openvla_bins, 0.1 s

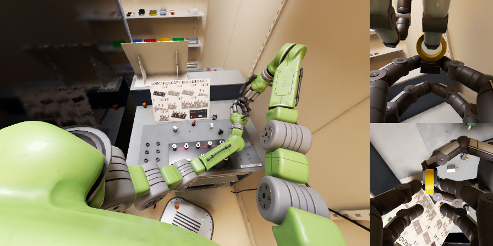R 322 -146 672, -23 37 90, -28 86 -43, 22, tips 18 -19 146, 18 19 146, -18 19 147, -18 -19 147. L 328 -117 724, 30 -86 41, 93 35 5, 17, tips 18 15 147, 18 -18 147, -18 -6 144, -18 7 144. Base. Camera 758, 0 -61 -80

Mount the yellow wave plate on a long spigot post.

128 128 128 128 128 128 40 128 130 128 128 126 128 128 126 128 128 130 128 128 128 128 128 128 128 4 128 128 128 128 128 128 128 128 128 128 128 128 128 128 128
